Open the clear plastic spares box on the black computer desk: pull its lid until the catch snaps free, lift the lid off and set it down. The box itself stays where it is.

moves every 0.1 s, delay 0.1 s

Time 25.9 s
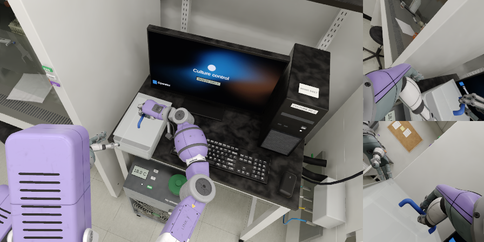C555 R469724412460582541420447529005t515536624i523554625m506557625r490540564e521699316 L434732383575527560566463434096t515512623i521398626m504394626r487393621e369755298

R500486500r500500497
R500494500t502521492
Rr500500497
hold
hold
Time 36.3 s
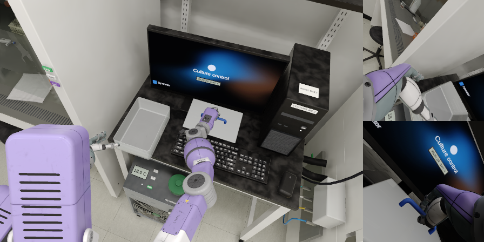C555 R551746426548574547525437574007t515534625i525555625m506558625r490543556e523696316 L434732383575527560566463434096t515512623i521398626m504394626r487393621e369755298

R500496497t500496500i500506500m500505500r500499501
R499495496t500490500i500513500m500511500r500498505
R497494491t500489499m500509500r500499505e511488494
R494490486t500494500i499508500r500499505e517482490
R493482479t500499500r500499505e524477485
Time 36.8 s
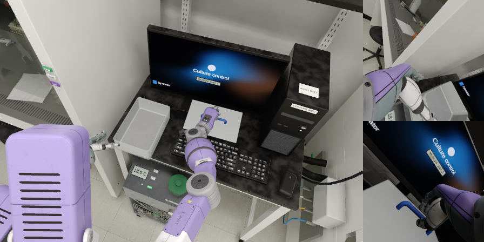C555 R550743424548574547524437574027t515525625i525566625m506567625r490542560e526693314 L434732383575527560566463434096t515512623i521398626m504394626r487393621e369755298

R491477473t500502500r500499505e528474481
R489469469r500499504e528471477
R488467467e525471476
R488464467t500501500e522471475
R488468468e519476476
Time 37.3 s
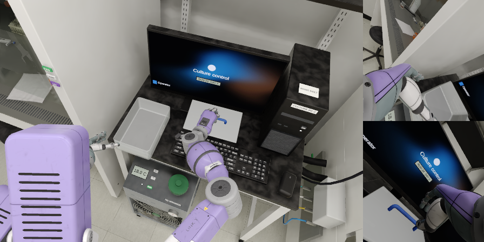C555 R545730410548573548524436573030t515524624i524569625m506569625r490540566e540679304 L434732383575527560566463434096t515512623i521398626m504394626r487393621e369755298

R493479479e511485485
R498492493e503493495
hold
hold
hold
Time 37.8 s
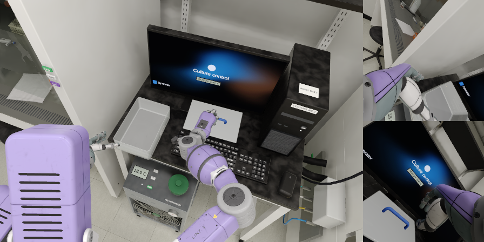C555 R542721401548574547524437574029t515525624i524569625m506569625r490540566e545672298 L434732383575527560566463434096t515512623i521398626m504394626r487393621e369755298

hold
hold
hold
hold
hold
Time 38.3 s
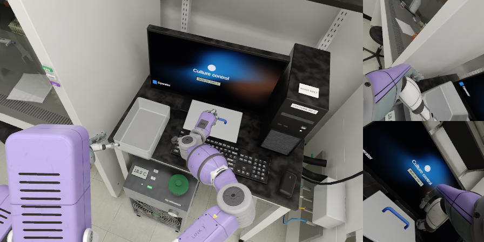C555 R542721401548574547525437574029t515525624i524569625m506569625r490540566e545672298 L435732383575527560566463434096t515512623i521398626m504394626r487393621e369755298

hold
hold
hold
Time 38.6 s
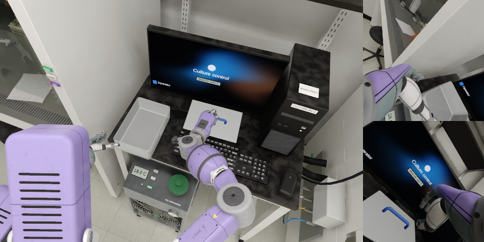C555 R542721401548574547525437574029t515525624i524569625m506569625r490540566e545672298 L435732383575527560566463434096t515512623i521398626m504394626r487393621e369755298

hold
hold
hold
hold
hold
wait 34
done
